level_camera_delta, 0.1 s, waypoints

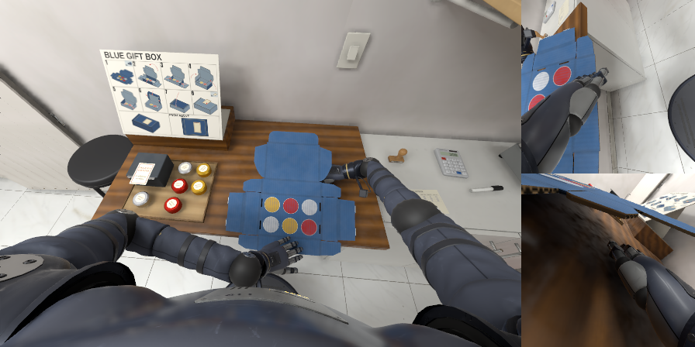R 225 727 413, -35 93 5, -92 -36 14, 29, tips 55 104 74, 27 143 97, 4 153 102, -18 145 98, -40 122 85. L 34 695 103, -17 98 13, -94 -12 -32, 29, tips 55 -104 75, 27 -142 99, 5 -154 101, -18 -144 98, -39 -120 88. Base. Head 7 57. Camera 1545, 0 84 54, 100 0 0

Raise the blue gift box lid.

R500499500500501500499t500500500i500500500m500500501l500500500 L498502501499500502498t501501501i500498498m500505505r501500500l499497496 B500500500 E500500
